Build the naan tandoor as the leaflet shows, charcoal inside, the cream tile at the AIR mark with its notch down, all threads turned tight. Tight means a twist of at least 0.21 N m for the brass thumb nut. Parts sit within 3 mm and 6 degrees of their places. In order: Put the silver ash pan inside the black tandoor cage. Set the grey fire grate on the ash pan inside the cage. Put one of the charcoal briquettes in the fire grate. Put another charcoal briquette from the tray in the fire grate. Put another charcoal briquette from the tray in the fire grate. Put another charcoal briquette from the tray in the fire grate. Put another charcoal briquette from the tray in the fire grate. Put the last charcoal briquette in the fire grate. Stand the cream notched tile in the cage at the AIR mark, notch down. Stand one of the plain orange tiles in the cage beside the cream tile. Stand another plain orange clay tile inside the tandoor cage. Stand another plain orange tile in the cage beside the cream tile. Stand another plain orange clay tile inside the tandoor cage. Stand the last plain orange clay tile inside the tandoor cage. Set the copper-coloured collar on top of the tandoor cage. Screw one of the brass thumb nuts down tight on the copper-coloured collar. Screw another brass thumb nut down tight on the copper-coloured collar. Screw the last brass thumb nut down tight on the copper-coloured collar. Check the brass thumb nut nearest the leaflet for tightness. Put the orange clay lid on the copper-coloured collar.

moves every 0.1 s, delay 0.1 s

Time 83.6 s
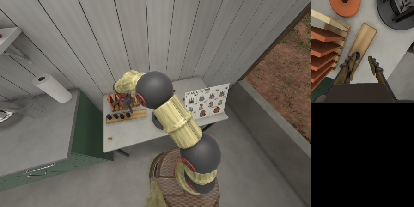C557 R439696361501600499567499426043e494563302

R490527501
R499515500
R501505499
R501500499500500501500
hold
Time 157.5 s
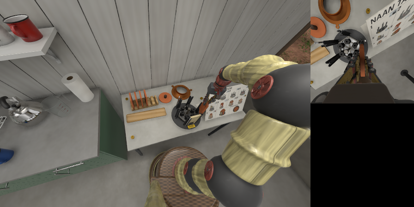C557 R594667358500600500597500474014e560538280

R499543498
R499542498501500500500
R499535498
R499524498
R500511499
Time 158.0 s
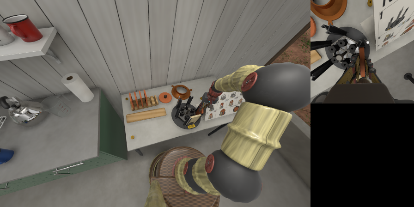C557 R594689357500600501597500474014e564545290

hold
hold
R500498499
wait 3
R500499499500500500515
hold
hold
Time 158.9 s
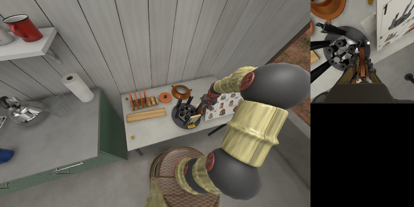C557 R594690358500600501597500474014e565546291

hold
hold
R499498499
hold
hold
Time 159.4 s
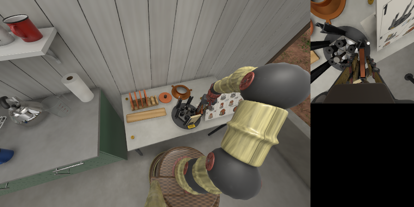C557 R594690358500600501597500474029e565546290

hold
R499488499
R499475499
R498458499501499499500
R494450500500498499500
R479452507500497500500
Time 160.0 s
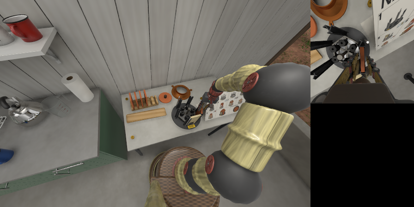C557 R593679357501600502597499475029e561540282

R463462513499496501500
R451475517499495500500
R446484519500494500500
R444491519500493501500
R444493519500493501500
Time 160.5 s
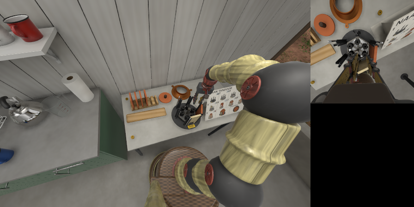C557 R573665365501600501599499483029e552537280

R444496519500493501500
R444497519500493501500
R444499518500493501500
R444498519500492501500
R444499519500492502500
